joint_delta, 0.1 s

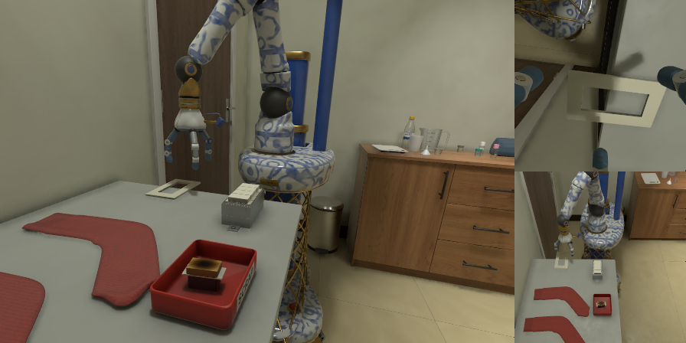R joints 14 11 -27 136 9 34 -30, 297 -190 90, 0 0 -100, 95 -30 0, 119, tips 0 -67 147, 58 34 146, -59 34 146. Torso joints 505. Base. Camera 947 236 264, -92 -30 -26, -32 94 4

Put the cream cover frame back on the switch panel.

R604556534487529460252501t500500500i500500500m500500500
